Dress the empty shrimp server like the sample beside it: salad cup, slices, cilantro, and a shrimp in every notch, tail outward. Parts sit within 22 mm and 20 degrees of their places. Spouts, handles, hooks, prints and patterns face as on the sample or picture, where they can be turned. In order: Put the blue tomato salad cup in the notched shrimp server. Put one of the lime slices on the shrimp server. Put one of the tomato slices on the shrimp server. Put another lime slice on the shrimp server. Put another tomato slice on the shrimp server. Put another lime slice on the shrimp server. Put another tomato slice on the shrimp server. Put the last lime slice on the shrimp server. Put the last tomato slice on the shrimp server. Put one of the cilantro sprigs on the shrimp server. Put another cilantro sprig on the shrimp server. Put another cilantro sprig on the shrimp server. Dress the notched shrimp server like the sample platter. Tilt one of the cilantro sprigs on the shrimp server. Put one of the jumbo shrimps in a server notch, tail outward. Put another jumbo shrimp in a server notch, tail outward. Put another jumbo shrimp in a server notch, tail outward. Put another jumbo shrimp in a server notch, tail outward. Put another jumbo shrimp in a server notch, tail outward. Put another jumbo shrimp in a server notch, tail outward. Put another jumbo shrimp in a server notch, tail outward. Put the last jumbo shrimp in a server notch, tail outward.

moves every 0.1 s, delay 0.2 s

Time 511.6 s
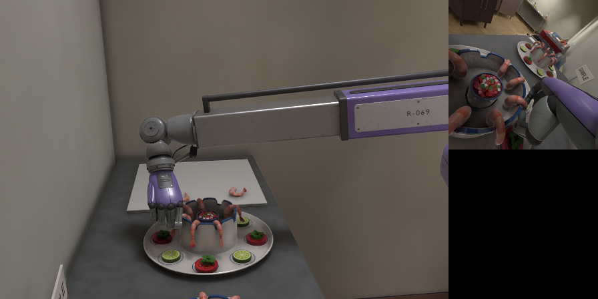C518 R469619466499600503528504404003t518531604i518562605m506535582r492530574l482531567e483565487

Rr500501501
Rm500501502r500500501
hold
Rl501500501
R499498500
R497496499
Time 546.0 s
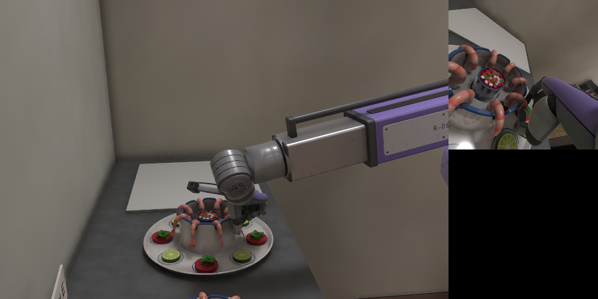C518 R508619466503600508531491595004t518530604i518564605m507535583r492530575l482532567e526567441

Rm500501503r500501502l500500503
hold
Rr500500501
hold
R501498500
R503497500
R505495499499501501500
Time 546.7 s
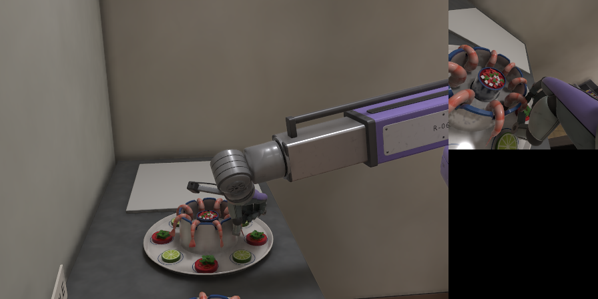C518 R508619466503600508531491595007t518529604i518566605m507536586r491531578l481532570e526567440

R507492498497503501500
R507488498496505502500
R507485498494507502500
R505487499495506502500
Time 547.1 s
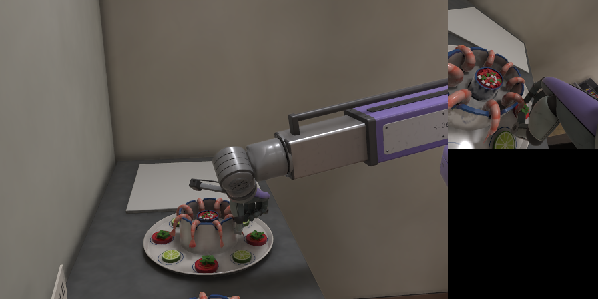C518 R510617465502600506533494594007t518529604i518566605m507536586r491531578l481532570e527564441

R503492500497504501500
hold
hold
hold
